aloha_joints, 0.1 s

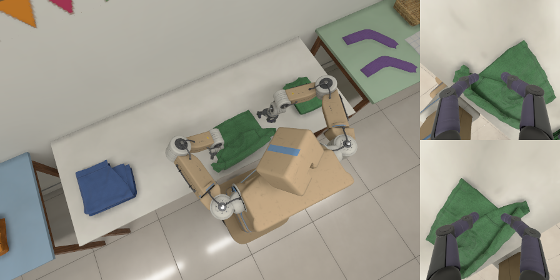R joints 91 27 -112 105 -65 -16 -55, 400 -203 121, 19 2 -98, -74 -66 -16, 41, tips 0 -29 146, 0 28 146. L joints 97 17 -121 114 -61 -17 -29, 358 165 121, 19 -1 -98, 83 -54 17, 41, tips 0 29 146, 0 -28 146. Torso joints 571. Base. Camera -28 331 1512, 30 -12 -94, -43 -90 -2
[1.689, 0.299, -2.106, 1.987, -1.065, -0.299, -0.503, 0.32, 0.000, 0.029, 0.146, 0.000, -0.028, 0.146, 1.587, 0.476, -1.949, 1.840, -1.137, -0.278, -0.956, 0.32, 0.000, -0.029, 0.146, 0.000, 0.028, 0.146, 0.571, 0.000, 0.000, 0.000]

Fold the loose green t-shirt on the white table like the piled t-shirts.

[1.695, 0.260, -2.120, 1.935, -1.053, -0.313, -0.644, 0.32, 0.000, 0.029, 0.146, 0.000, -0.029, 0.146, 1.595, 0.431, -1.963, 1.800, -1.123, -0.295, -1.074, 0.32, 0.000, -0.029, 0.146, 0.000, 0.029, 0.146, 0.571, 0.000, 0.000, 0.000]
